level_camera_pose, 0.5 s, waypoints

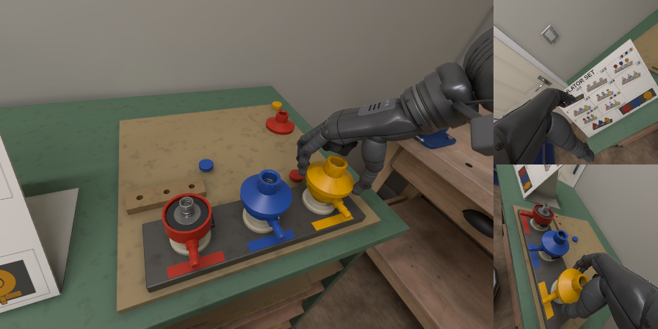R 156 249 254, 0 100 0, -87 0 49, 69, tips 15 5 125, 24 89 125, 6 90 125, -10 40 65, -21 39 59. L -450 12 -39, 0 100 0, 36 0 -93, 96, tips 15 12 123, 21 -106 124, 4 -106 125, -13 -107 122, -28 -104 102. Base. Head -22 30. Camera 345, 6 68 73, 100 -9 0
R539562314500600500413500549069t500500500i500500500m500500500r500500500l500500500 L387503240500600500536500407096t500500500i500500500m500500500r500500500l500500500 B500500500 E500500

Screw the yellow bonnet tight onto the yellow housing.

R539562314500600499475501597053t501521499i499487500m500488499r500500494l501501496 E501500
